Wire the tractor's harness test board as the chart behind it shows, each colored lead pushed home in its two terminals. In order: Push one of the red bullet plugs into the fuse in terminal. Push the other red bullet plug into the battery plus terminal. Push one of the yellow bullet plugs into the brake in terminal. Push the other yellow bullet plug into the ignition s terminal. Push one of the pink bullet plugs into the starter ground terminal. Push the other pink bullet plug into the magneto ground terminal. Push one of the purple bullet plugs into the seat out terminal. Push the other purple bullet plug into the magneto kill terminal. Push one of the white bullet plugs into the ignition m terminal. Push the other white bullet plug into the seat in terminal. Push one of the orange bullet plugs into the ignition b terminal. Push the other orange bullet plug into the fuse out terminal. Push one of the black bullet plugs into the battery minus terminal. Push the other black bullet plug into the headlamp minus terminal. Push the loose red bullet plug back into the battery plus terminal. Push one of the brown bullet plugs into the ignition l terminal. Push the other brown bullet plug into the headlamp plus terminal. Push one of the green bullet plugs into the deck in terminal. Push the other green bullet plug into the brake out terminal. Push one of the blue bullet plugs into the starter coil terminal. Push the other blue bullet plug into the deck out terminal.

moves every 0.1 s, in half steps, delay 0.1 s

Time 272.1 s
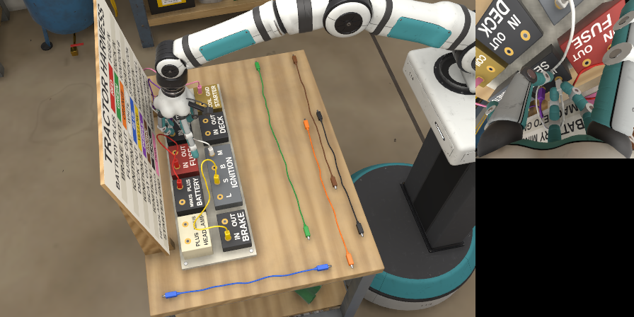C557 R443769455490600498402490481019t500483646i613463629m511515647r489513646l387463629e546677462

R502516503m480502494r518496492
R504518502
hold
R507518503r519498493
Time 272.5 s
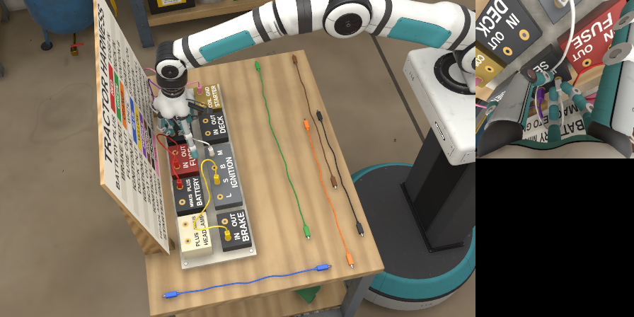C557 R443770455490600498402490481019t500483646i613463629m511515647r489511645l387463629e546678462

Rr519499493
R505510504r519500494
Rm480501494r519501494
hold
